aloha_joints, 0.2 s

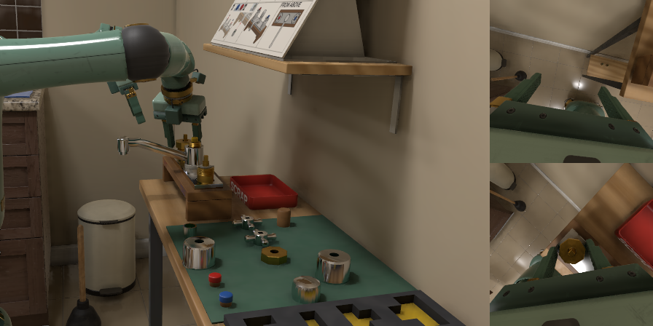R joints 112 11 -100 88 -109 75 0, 551 54 95, 19 29 -94, 83 -55 -1, 56. L joints 73 68 -48 129 113 -117 -87, 473 308 120, 34 0 -94, 0 -100 0, 110. Torso joints 227. Base. Camera 298 -1183 385, 30 92 -25, 95 -30 4
[1.266, 1.195, -0.834, 2.258, 1.971, -2.049, -1.521, 1.00, 1.948, 0.197, -1.737, 1.529, -1.901, 1.308, -0.005, 0.51, 0.227, 0.000, 0.000, 0.000]

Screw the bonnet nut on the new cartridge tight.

[1.266, 1.196, -0.834, 2.259, 1.970, -2.049, -1.521, 1.00, 1.935, 0.204, -1.725, 1.491, -1.824, 1.302, -0.258, 0.19, 0.227, 0.000, 0.000, 0.000]
